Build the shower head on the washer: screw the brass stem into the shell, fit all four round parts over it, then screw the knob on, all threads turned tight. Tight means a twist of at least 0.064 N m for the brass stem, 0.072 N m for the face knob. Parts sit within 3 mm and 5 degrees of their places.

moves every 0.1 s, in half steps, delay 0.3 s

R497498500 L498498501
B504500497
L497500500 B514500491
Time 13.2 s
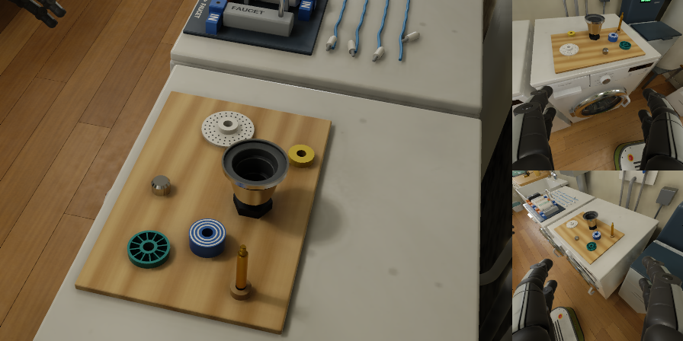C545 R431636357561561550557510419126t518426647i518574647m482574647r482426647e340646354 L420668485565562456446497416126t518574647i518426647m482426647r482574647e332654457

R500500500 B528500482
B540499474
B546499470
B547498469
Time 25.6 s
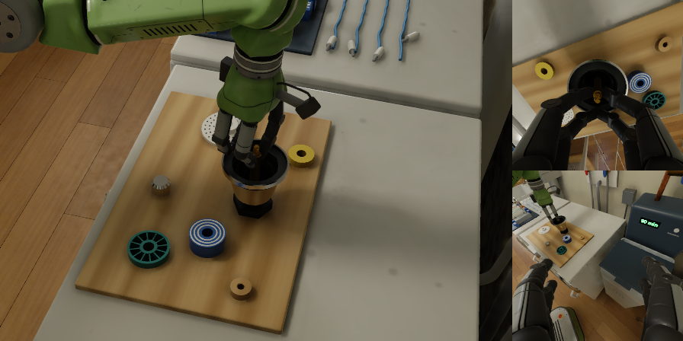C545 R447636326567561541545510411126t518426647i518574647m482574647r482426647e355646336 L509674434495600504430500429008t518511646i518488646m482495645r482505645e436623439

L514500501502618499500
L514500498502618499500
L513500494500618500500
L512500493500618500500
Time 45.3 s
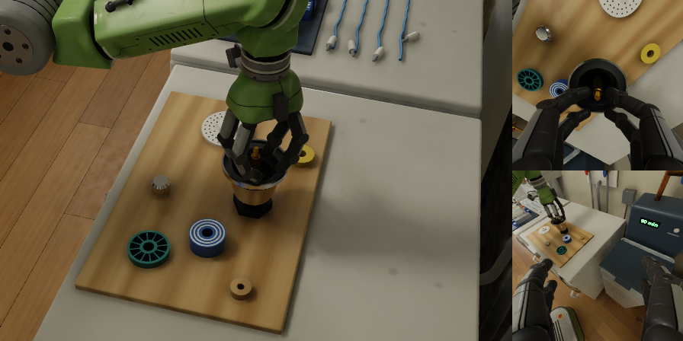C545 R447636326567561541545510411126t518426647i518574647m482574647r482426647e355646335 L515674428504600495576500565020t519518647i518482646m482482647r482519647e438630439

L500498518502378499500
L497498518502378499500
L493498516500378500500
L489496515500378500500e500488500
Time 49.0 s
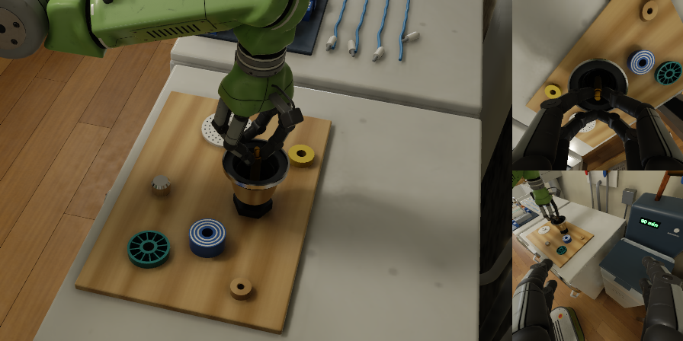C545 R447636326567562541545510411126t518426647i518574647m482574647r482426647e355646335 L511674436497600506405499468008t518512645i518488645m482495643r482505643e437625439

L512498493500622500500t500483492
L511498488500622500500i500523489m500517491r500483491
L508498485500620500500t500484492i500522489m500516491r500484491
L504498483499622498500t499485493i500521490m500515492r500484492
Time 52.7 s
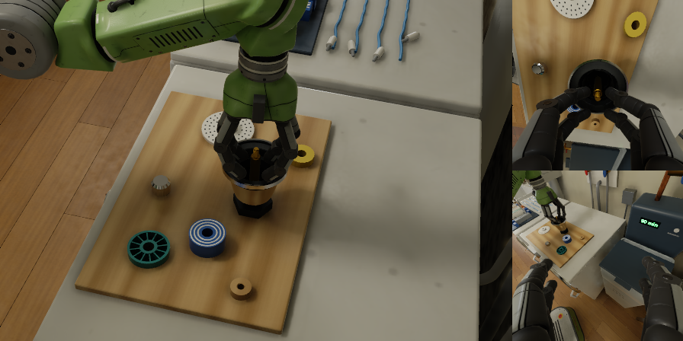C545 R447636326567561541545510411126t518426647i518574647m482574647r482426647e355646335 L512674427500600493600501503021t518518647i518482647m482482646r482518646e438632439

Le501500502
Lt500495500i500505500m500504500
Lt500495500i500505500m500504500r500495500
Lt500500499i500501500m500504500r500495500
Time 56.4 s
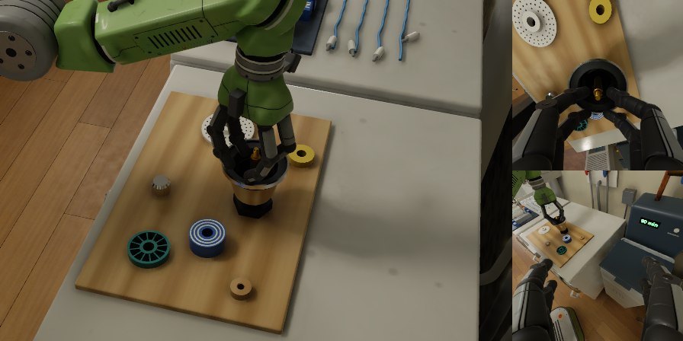C545 R447636326567561541545510411126t518426647i518574647m482574647r482426647e355646335 L509674428495600494580500440021t518519647i518481647m482482646r482518647e438633439

hold
L496498501499498498500
L497498503t500497500i500503500m500502500r500497500
Lt500495500i500505500m500504500r500495500
L496498501502502499500t500495500i500505500r500495500
Lt500495500i500505500m500504500r500495500
Lt500499500i500505500m500504500r500495500
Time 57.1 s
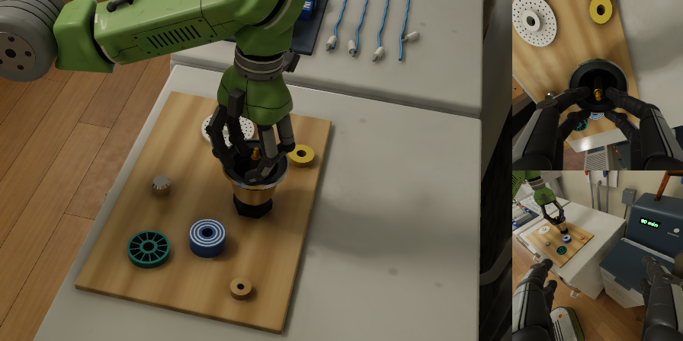C545 R447636326567561541545510411126t518426647i518574647m482574647r482426647e355646335 L509674428496600494581499441019t518517647i518482647m482483646r482517647e438633440

Lt500501500i500505500m500504501r500495500
Li500501500m500504501r500494500
Lt500500499i500500499m500505500r500494500
Lm500506499
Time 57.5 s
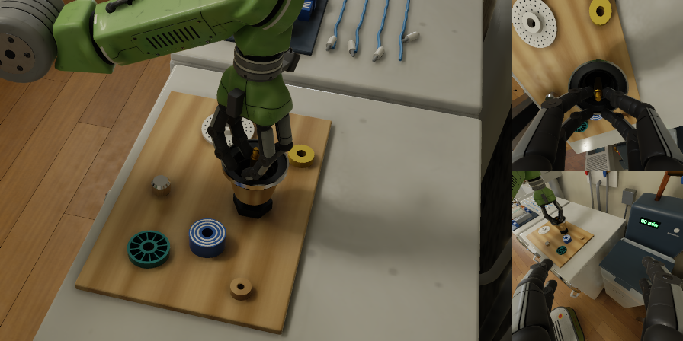C545 R447636326567561541545510411126t518426647i518574647m482574647r482426647e355646335 L509674428497600494580499440011t518514647i518487647m482487646r482511647e437633439

Lt500494498i500509497m500508497r500493497
L497498500500502500500t500484493i500523489m500520489r500480488
L496496501500514500500t500483493i500524488m500521488r500479487
L494496502500526500500i500523489r500480489
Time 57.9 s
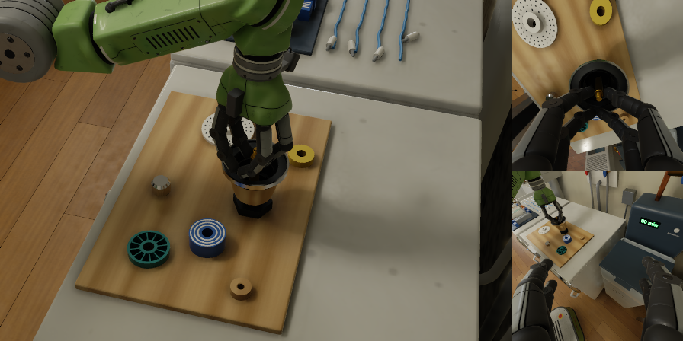C545 R447636326567561541545510411126t518426647i518574647m482574647r482426647e355646335 L509674428496600494580500440012t518516647i518487647m482492647r482506647e437633439

L494496502500532500500m500520489r500480489
L494496502500532500500i500524488m500521488r500479488
L493496504500532500500t500481491i500529484m500525485r500475485
L493496504500532500500t499478489i500532481m500529482r500472481
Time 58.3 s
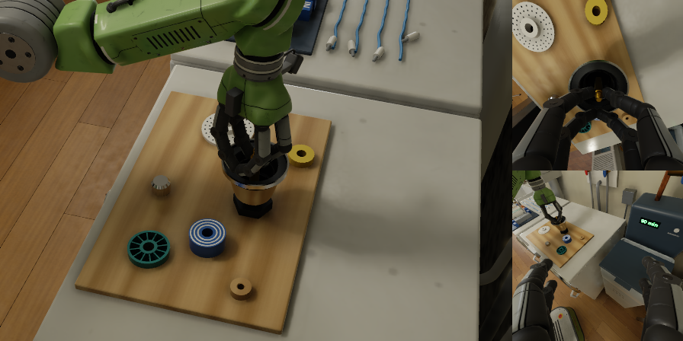C545 R447636326567561541545510411126t518426647i518574647m482574647r482426647e355646335 L509674429495600495572500431008t519513646i518489646m482494646r482504646e438633439

L493496504500532500500t499484492i500524487m500521488r500479487
L494496502500530500500t499488495i500518492m500516492r500484492
L493496501500520500500t500496499i500506498m500506498r500494498
L494496499500510500500t500501500i500499500m500499500r500501500
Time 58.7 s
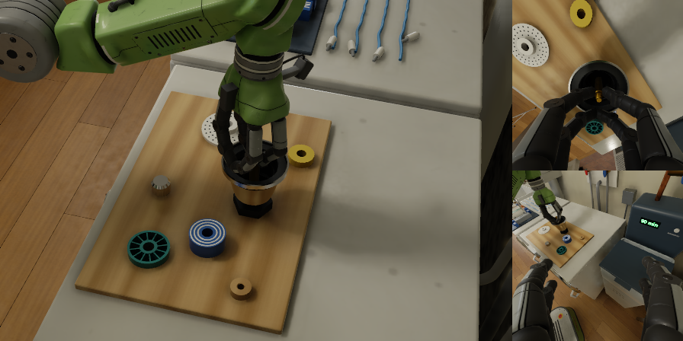C545 R447636326567562541545510411126t518426647i518574647m482574647r482426647e355646335 L508674429494600496555500416007t519513646i518490646m482494645r482504645e438633439

Lt500501500i500499500
Lt500502499i500498499m500499499r500501499
Lt500502499i500498499m500498499r500502499
L494498499t500506500i500494500m500493500r500507500
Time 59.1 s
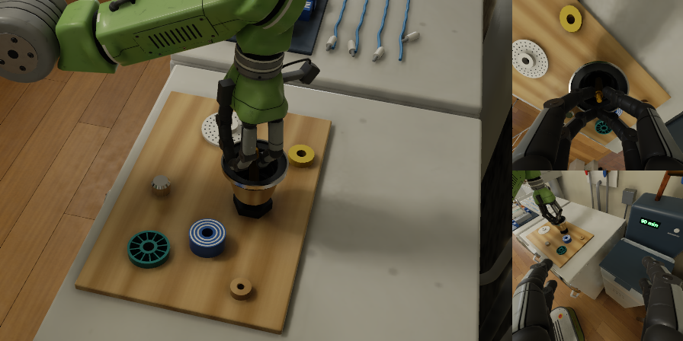C545 R447636326567562541545510411126t518426647i518574647m482574647r482426647e355646335 L508674430494600497544500410009t519514647i518489647m482493646r482505646e438633439

Lt499508501i500491501m500488501r500514501
Lt499506500i500493500m500489501
Lt499501500i500496500
Lr500504500
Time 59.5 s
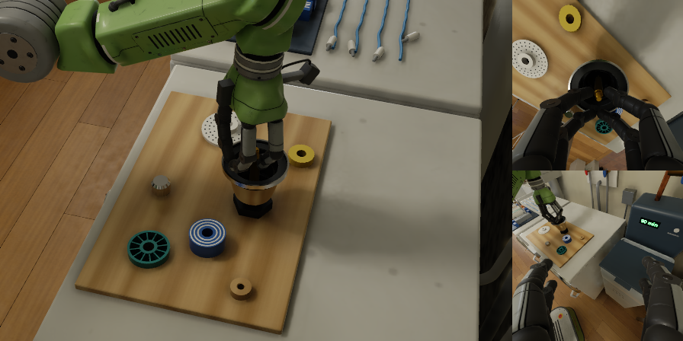C545 R447636326567561541545510411126t518426647i518574647m482574647r482426647e355646335 L508674430493600497544500410018t519519646i518484646m482488646r482510645e438633439

Lt500502500i500496500m500495500r500505500
L497494500t500508500i500491500m500490500r500510500
L497490500t500512500i500488500m500488500r500512500
L497484500
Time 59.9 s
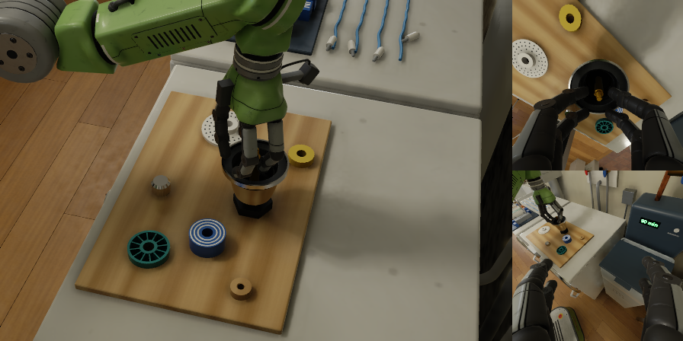C545 R447636326567561541545510411126t518426647i518574647m482574647r482426647e355646335 L508674430493600497544500410027t518522646i518479646m482480646r482520646e438633439

L494478499499498498500
L494472502500486497500
L494472508500470497500m500499500r500501500
L496474514499446496500
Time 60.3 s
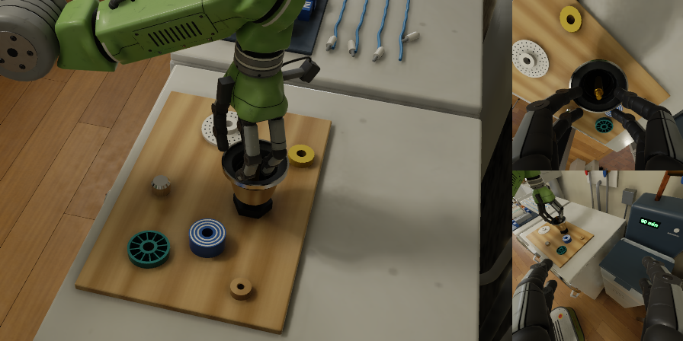C545 R447636326567561541545510411126t518426647i518574647m482574647r482426647e355646335 L508673430493600497544500410048t518532646i518469647m482469646r482531647e438632439

L499480524498424494500
L504486533496406495500
L508492538493394495500
Re502502499 L509496539491388495500e484492524
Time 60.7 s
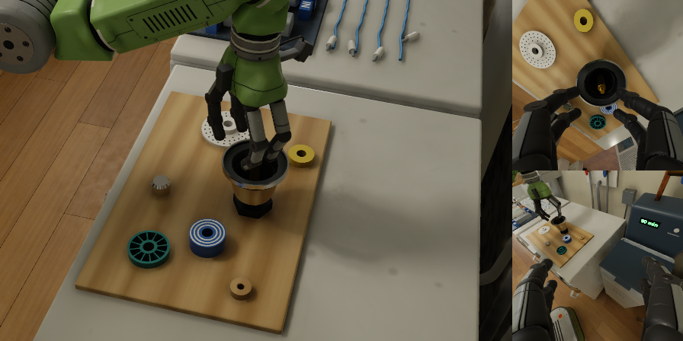C545 R447636326567561541545510411126t518426647i518574647m482574647r482426647e355646335 L508667432498600495567498426051t518534646i518467647m482467646r482533646e436630441

L511500538489388496500
L511500535486390496500
L511502532483390498500
L513500528480390498500
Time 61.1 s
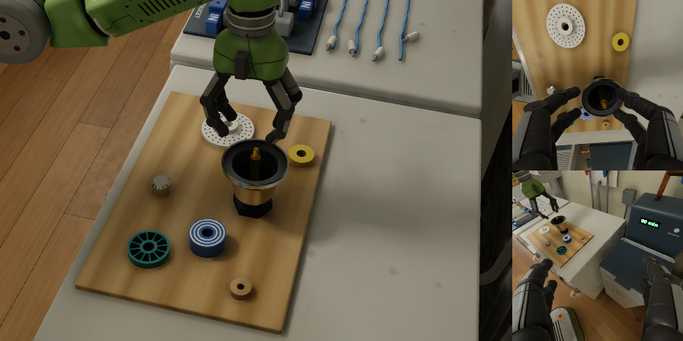C545 R447636326567562541545510411126t518426647i518574647m482574647r482426647e356646335 L510666438505599491598493484051t518534646i518467647m482467646r482533646e434630445

L515500524477392501500
L518502522474392501500
L522498520473392502500
L524498519469392503500
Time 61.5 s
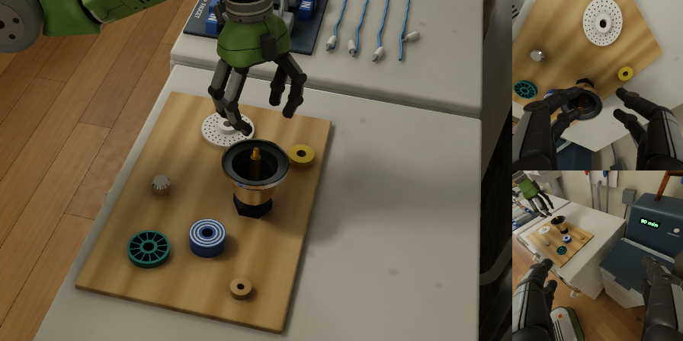C545 R447636326567561541545510411126t518426647i518574647m482574647r482426647e356646335 L514667445515598488580495560051t518534646i518467647m482467646r482533646e431630449

L527498517467394504500
L531498518463394505500
L534494519461396506500
L534496519460396508500
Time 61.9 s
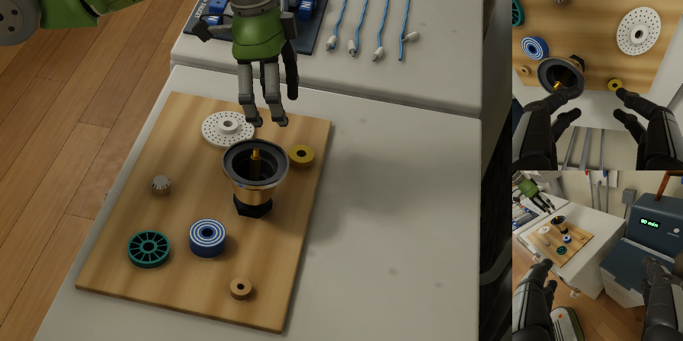C545 R447636326567561541545510411126t518426647i518574647m482574647r482426647e356646335 L520667450526595483505516599051t518534646i518467647m482467646r482533646e429628453

L533498517457396507500e510498512
L527506511454400507500
L519516505451400510500
L513522500449400511500
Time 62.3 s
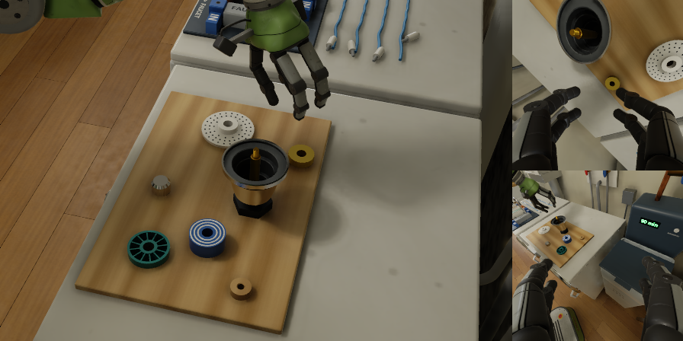C545 R447636326567561541545510411126t518426647i518574647m482574647r482426647e356647335 L528667454535592480436539567051t518534646i518467647m482467646r482533646e431626456

L507530496446402514500
L505534496443404513500
L503534500442406512500
L501536502443414513500
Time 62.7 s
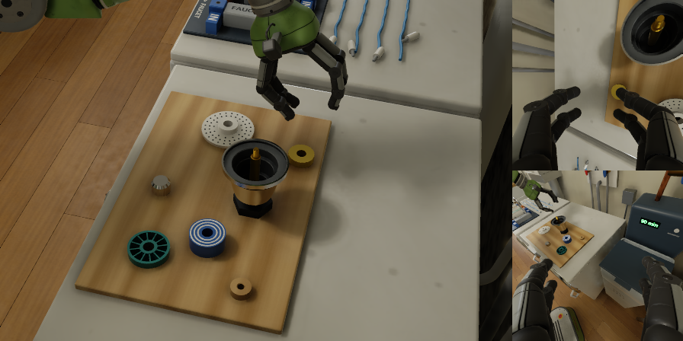C545 R447636326567561541545510411126t518426647i518574647m482574647r482426647e356647335 L532670455543587477411545503051t518534646i518467647m482467646r482533646e430627456

L500536503448424512500
L497534503459442511500
L494532499471460506500
L496520498484478503500
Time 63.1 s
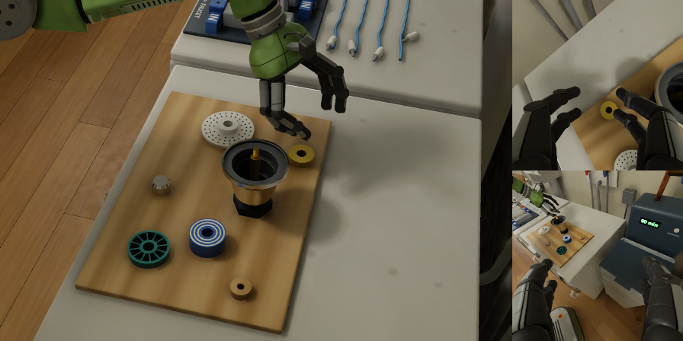C545 R447636326567561541545510411126t518426647i518574647m482574647r482426647e356647335 L534678455552581473434518427051t518534646i518467647m482467646r482533646e425632457

L495514497
L496504498
hold
hold
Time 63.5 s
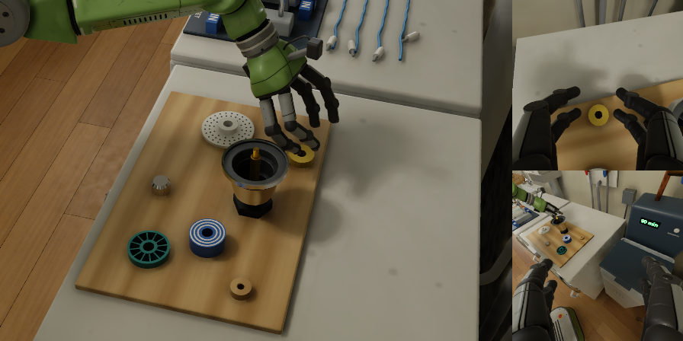C545 R447636326567562541545510411126t518426647i518574647m482574647r482426647e356647335 L534684455555579472455500411051t518534646i518467647m482467646r482533646e423634457

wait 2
Re497492503 L497502500e502490499
L497508500
L496518498500498500500
L494528499
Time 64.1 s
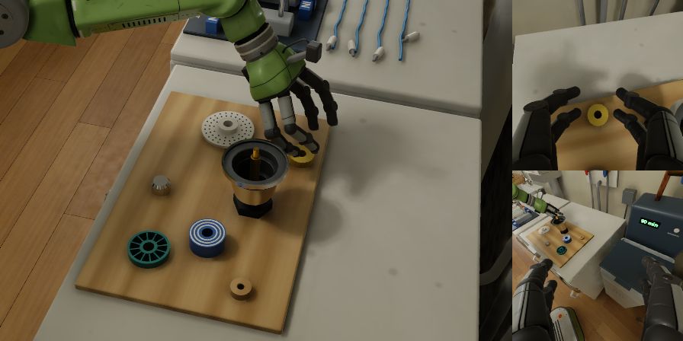C545 R447636326567561541545510411126t518426647i518574647m482574647r482426647e356647335 L534685455555579472455500411051t518534646i518467647m482467646r482533646e423634457

L496528498
L497524500t500498500i500503500m500503500r500497500
L496516498t500492500i500508500m500508500r500492500
L497508500t500489500i500512500m500512500r500488500
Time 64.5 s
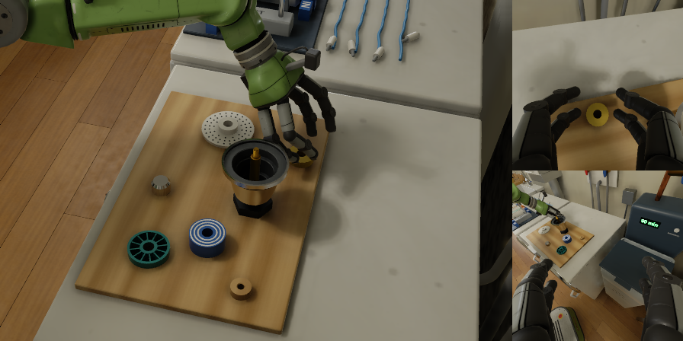C545 R447636326567561541545510411126t518426647i518574647m482574647r482426647e355646336 L533689455555579473456500410051t518534646i518467647m482467646r482533646e423634457

Lt500489500i500512500m500512500r500488500
Lt500501500i500502500m500502500r500498500
Lt500500499i500503498m500507497r500493497
Lt500496498i500508496m500513495r500487495
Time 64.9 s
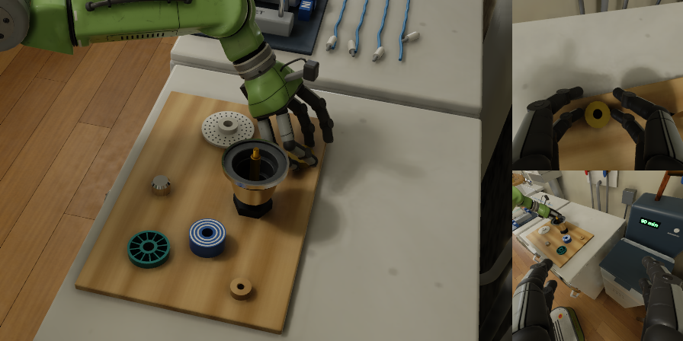C545 R447636326567562541545510411126t518426647i518574647m482574647r482426647e355646336 L533693455555579473456500410034t518525646i518475647m482473647r482527647e423635457

Lt500492497i500512495m500516494r500484494
Li500509497r500485495
L497492500t500497499i500504499m500515496
L496484498m500515496
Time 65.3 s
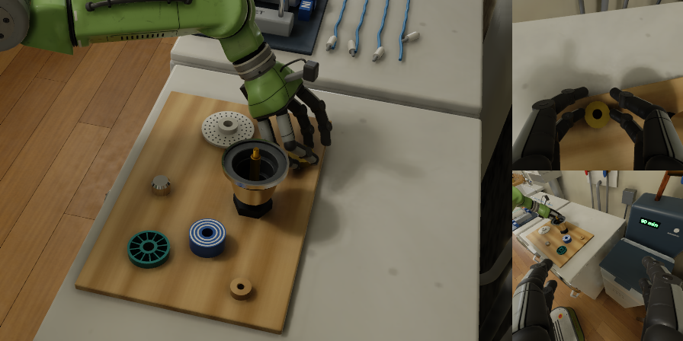C545 R447636326567561541545510411126t518426647i518574647m482574647r482426647e355646336 L533693455555579473456500410023t518522645i518482644m482474646r482526646e423635457

L497470500500498500500
L497456500500496500500
L497436500500492500500r500485496
L497422500500490500500
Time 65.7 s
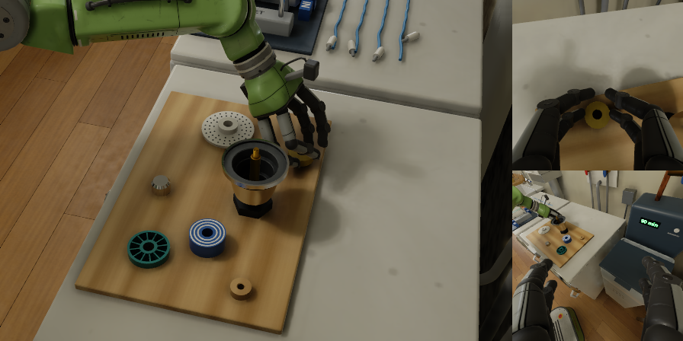C545 R447636326567562541545510411126t518426647i518574647m482574647r482426647e355646336 L533692455555579473456500410013t518517643i518488642m482474646r482525646e423635457

L497410500500486500500
L496404498500484500500
L491410489500482500500
L483426480500482500500
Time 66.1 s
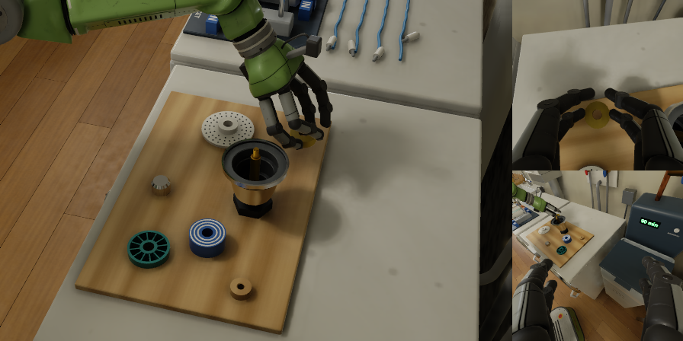C545 R447636326567562541545510411126t518426647i518574647m482574647r482426647e355646336 L533678455557579476462500408013t518517643i518488642m482474646r482525646e421631455

L469454463500484500500
L458474446500484500500
L448494434500484500500
L444504430500484500500
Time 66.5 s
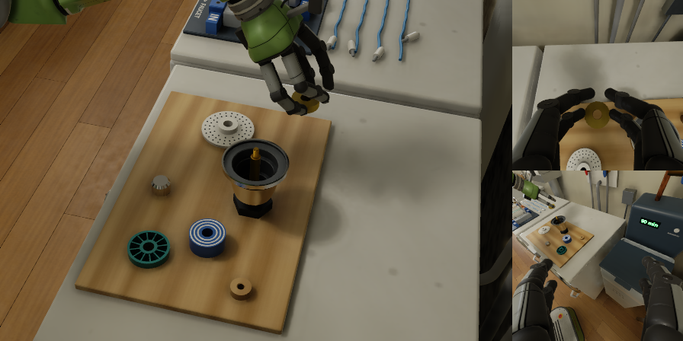C545 R447636326567562541545510411126t518426647i518574647m482574647r482426647e355646336 L531662453560578484474500403013t518517643i518488642m482474646r482525646e417627452

L445510431500486500500
L453508440500488500500
L465506459
L478504474498498501500
